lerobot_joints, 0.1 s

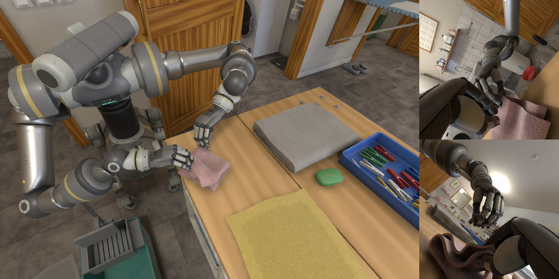R joints 90 20 -59 122 -147 35 -159, 621 169 57, 29 71 -64, 24 59 77, 3, tips 14 32 104, 18 47 105, 4 48 105, -11 42 102, -23 44 92. L joints -36 91 91 127 127 -50 -60, 605 229 92, 37 -23 -90, -8 96 -28, 1, tips 13 -32 104, 17 -46 106, 4 -46 105, -11 -47 102, -23 -49 92. Torso joints 66. Camera 982 64 563, -60 30 -74, 44 90 0
{"right_j1.pos": 89.9, "right_j2.pos": 20.4, "right_j3.pos": -58.7, "right_j4.pos": 122.2, "right_j5.pos": -146.6, "right_j6.pos": 34.6, "right_j7.pos": -158.7, "right_grip.pos": 4, "right_thumb_x.pos": 13.8, "right_thumb_y.pos": 31.8, "right_thumb_z.pos": 103.6, "right_index_x.pos": 17.9, "right_index_y.pos": 46.8, "right_index_z.pos": 105.0, "right_middle_x.pos": 3.9, "right_middle_y.pos": 48.0, "right_middle_z.pos": 104.8, "right_ring_x.pos": -10.8, "right_ring_y.pos": 42.1, "right_ring_z.pos": 102.0, "right_little_x.pos": -22.7, "right_little_y.pos": 43.8, "right_little_z.pos": 92.0, "left_j1.pos": -36.2, "left_j2.pos": 90.8, "left_j3.pos": 91.3, "left_j4.pos": 126.5, "left_j5.pos": 127.3, "left_j6.pos": -49.8, "left_j7.pos": -60.4, "left_grip.pos": 2, "left_thumb_x.pos": 12.9, "left_thumb_y.pos": -32.4, "left_thumb_z.pos": 104.4, "left_index_x.pos": 17.4, "left_index_y.pos": -46.4, "left_index_z.pos": 105.7, "left_middle_x.pos": 3.7, "left_middle_y.pos": -46.3, "left_middle_z.pos": 105.3, "left_ring_x.pos": -10.9, "left_ring_y.pos": -46.9, "left_ring_z.pos": 102.5, "left_little_x.pos": -23.4, "left_little_y.pos": -48.8, "left_little_z.pos": 91.7, "t1.pos": 65.7}

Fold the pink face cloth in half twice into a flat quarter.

{"right_j1.pos": 90.4, "right_j2.pos": 21.5, "right_j3.pos": -59.6, "right_j4.pos": 122.1, "right_j5.pos": -145.1, "right_j6.pos": 34.4, "right_j7.pos": -159.1, "right_grip.pos": 0, "right_thumb_x.pos": 14.2, "right_thumb_y.pos": 44.6, "right_thumb_z.pos": 98.6, "right_index_x.pos": 17.2, "right_index_y.pos": 38.9, "right_index_z.pos": 102.0, "right_middle_x.pos": 3.6, "right_middle_y.pos": 44.5, "right_middle_z.pos": 103.4, "right_ring_x.pos": -10.7, "right_ring_y.pos": 42.6, "right_ring_z.pos": 102.1, "right_little_x.pos": -23.1, "right_little_y.pos": 44.1, "right_little_z.pos": 92.0, "left_j1.pos": -36.2, "left_j2.pos": 90.8, "left_j3.pos": 91.2, "left_j4.pos": 126.5, "left_j5.pos": 127.4, "left_j6.pos": -49.8, "left_j7.pos": -60.5, "left_grip.pos": 2, "left_thumb_x.pos": 12.7, "left_thumb_y.pos": -32.5, "left_thumb_z.pos": 104.4, "left_index_x.pos": 17.4, "left_index_y.pos": -46.4, "left_index_z.pos": 105.7, "left_middle_x.pos": 3.6, "left_middle_y.pos": -46.4, "left_middle_z.pos": 105.7, "left_ring_x.pos": -10.9, "left_ring_y.pos": -46.9, "left_ring_z.pos": 102.5, "left_little_x.pos": -23.4, "left_little_y.pos": -48.7, "left_little_z.pos": 91.7, "t1.pos": 65.7}
